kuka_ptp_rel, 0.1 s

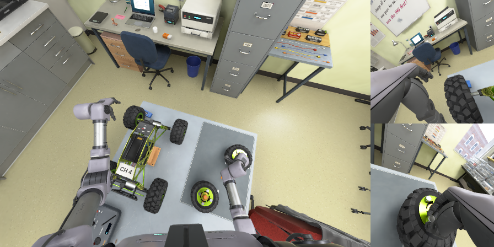R joints -23 3 87 -38 -48 79, 289 -366 858, 1 0 -100, 57 -82 0, 12, tips 15 32 124, 21 59 125, 5 59 125, -11 40 65, -27 38 59. L joints 21 22 82 23 -67 -3, 592 424 1072, 0 0 -100, -100 0 0, 96, tips 15 12 123, 26 -105 124, 5 -106 125, -16 -106 122, -40 -102 103. Torso joints 686. Base. Camera 216 -2 1773, 36 -1 -93, -4 -100 0

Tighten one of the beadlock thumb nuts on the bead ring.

R: PTP_REL {A1 1.97, A2 -1.06, A3 -1.31, A4 -0.83, A5 -5.10, A6 5.90}
R: GRIP(0.0)
R: SET_thumb({thumb_x -0.8, thumb_y -2.1, thumb_z 1.7})
R: SET_middle({middle_x 0.0, middle_y 1.2, middle_z 1.1})
